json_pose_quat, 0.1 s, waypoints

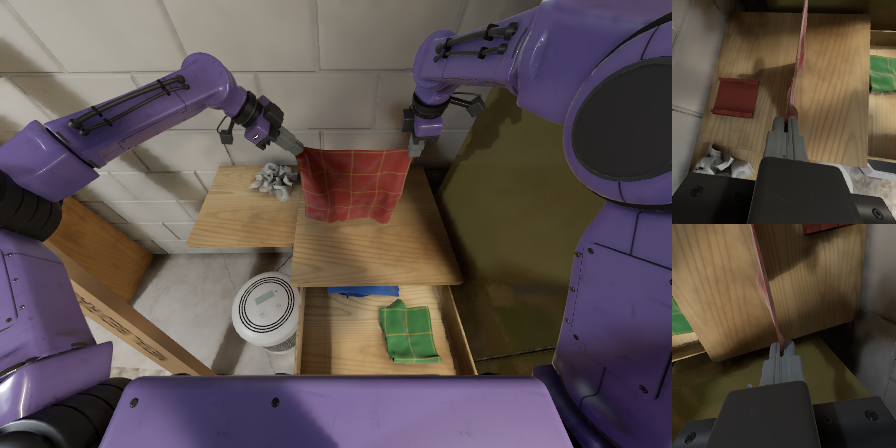R 602 -198 1179, 22 -10 -97, 98 0 22, 2. L 602 98 1186, 17 -61 -77, -98 0 -22, 2. Base. Head 0 54. Camera 123 0 1529, 58 0 -81, 0 -100 0
{"right": {"position": [0.602, -0.198, 1.179], "rotation": [0.111, 0.705, 0.699, 0.043], "gripper": 0.002}, "left": {"position": [0.602, 0.098, 1.186], "rotation": [0.156, 0.640, -0.690, 0.301], "gripper": 0.002}, "base": [0.000, 0.000, 0.000], "head": [-0.001, 0.949]}

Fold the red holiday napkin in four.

{"right": {"position": [0.578, -0.197, 1.167], "rotation": [0.123, 0.706, 0.696, 0.049], "gripper": 0.005}, "left": {"position": [0.578, 0.098, 1.174], "rotation": [0.143, 0.637, -0.694, 0.303], "gripper": 0.000}, "head": [-0.001, 0.946]}
